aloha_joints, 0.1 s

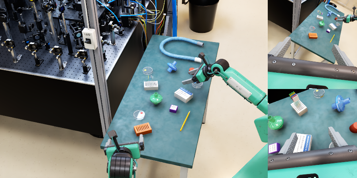R joints 39 39 -17 80 -126 59 -13, 794 -419 102, 75 24 -61, 31 -95 1, 82. L joints 36 39 -5 130 -111 81 13, 558 213 317, 65 -62 -44, -64 -76 13, 110. Torso joints 531. Base. Camera -122 713 1332, 57 -47 -67, -67 -74 -5
[0.627, 0.681, -0.084, 2.261, -1.945, 1.417, 0.225, 1.00, 0.678, 0.679, -0.291, 1.395, -2.198, 1.027, -0.223, 0.75, 0.531, 0.000, 0.000, 0.000]

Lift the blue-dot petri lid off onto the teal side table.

[0.623, 0.681, -0.084, 2.261, -1.947, 1.415, 0.223, 1.00, 0.655, 0.727, -0.244, 1.343, -2.117, 1.004, -0.317, 0.75, 0.532, 0.000, 0.000, 0.000]
